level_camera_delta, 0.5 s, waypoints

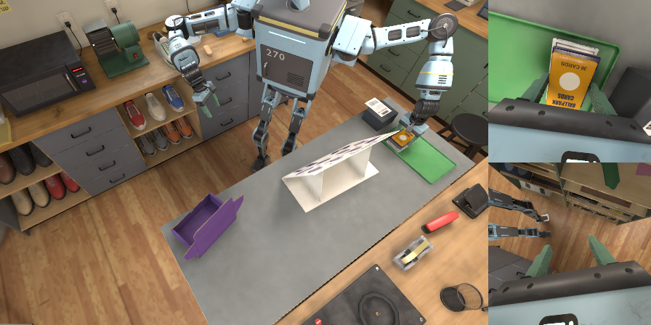R -142 970 914, 36 92 -17, -41 -1 -91, 70. L 789 1075 832, 0 100 -1, -54 1 84, 76. Base. Camera 1114, 0 84 54, 100 -1 0

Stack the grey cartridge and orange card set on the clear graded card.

R500501499500500500500 L502506500500500501514 B500500500
